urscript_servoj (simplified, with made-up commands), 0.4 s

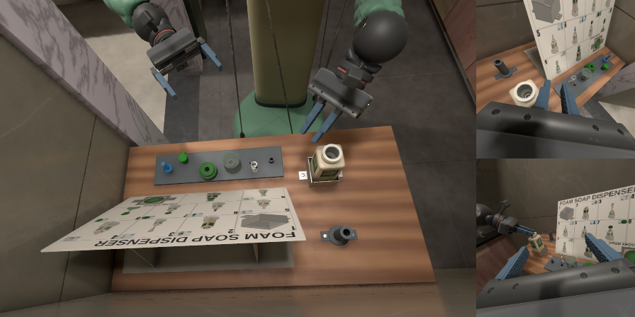R joints -32 57 -28 135 70 15 135, 391 -184 229, 74 66 -7, 67 -75 -1, 110. L joints -24 2 -10 135 21 -65 150, 483 75 178, 61 -47 -64, -61 -79 0, 21. Torso joints 930. Camera 752 8 690, -36 -15 -92, -12 99 -12
right: servoj([-0.5635, 0.9971, -0.4801, 2.3492, 1.2206, 0.2589, 2.3639])
right: rq_move(0)
left: servoj([-0.4262, 0.0352, -0.1793, 2.3500, 0.3721, -1.1398, 2.6247])
left: rq_move(207)
set_torso([0.930])

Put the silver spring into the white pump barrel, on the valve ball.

right: servoj([-0.5626, 0.9929, -0.4782, 2.3487, 1.2237, 0.2534, 2.3603])
left: servoj([-0.4085, 0.0339, -0.2915, 2.1979, 0.4104, -1.0214, 2.5150])
left: rq_move(167)
